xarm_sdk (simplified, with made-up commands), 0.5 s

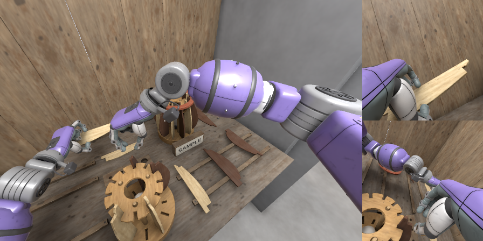R 402 126 257, -5 12 -99, 0 99 13, 20, tips 15 29 124, 24 64 125, 6 64 125, -10 40 65. L 519 328 177, 68 -16 -71, -72 -29 -63, 24, tips 16 -20 106, 17 -74 108, 6 -45 64, -10 -42 56. Base. Camera 148 -4 557, 77 -4 -64, -5 -100 0
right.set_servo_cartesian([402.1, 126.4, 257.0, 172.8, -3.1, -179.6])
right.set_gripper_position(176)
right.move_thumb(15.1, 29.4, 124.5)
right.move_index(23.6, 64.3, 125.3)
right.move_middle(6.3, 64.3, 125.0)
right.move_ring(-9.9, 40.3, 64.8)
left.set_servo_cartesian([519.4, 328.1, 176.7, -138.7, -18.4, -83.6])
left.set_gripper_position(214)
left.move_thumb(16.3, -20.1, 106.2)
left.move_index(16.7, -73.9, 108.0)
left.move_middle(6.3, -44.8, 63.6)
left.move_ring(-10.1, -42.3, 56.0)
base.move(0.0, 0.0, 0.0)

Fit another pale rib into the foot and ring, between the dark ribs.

right.set_servo_cartesian([436.5, 125.8, 251.6, 170.4, -20.2, -213.5])
right.move_thumb(15.3, 28.9, 124.4)
right.move_index(23.5, 64.8, 125.3)
right.move_middle(6.3, 64.8, 124.9)
right.move_ring(-9.9, 40.1, 66.0)
left.set_servo_cartesian([519.6, 328.1, 177.0, -138.7, -18.4, -83.6])
left.set_gripper_position(77)
left.move_thumb(16.4, -25.8, 104.6)
left.move_index(17.7, -67.0, 105.8)
left.move_middle(6.4, -44.8, 63.5)
left.move_ring(-10.0, -42.3, 55.9)
